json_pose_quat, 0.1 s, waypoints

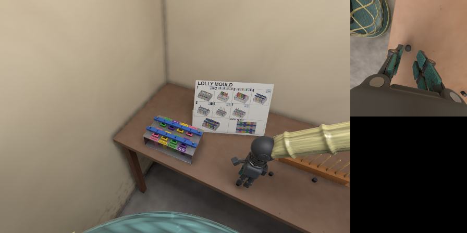R 546 -132 66, 0 1 -100, 100 -8 0, 35. Base. Camera 126 29 780, 66 26 -71, 37 -93 0
{"arm": {"position": [0.546, -0.132, 0.066], "rotation": [0.002, -0.736, -0.677, -0.004], "gripper": 0.035}, "base": [0.000, 0.000, 0.000]}

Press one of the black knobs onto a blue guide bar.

{"arm": {"position": [0.542, -0.121, 0.042], "gripper": 0.030}}
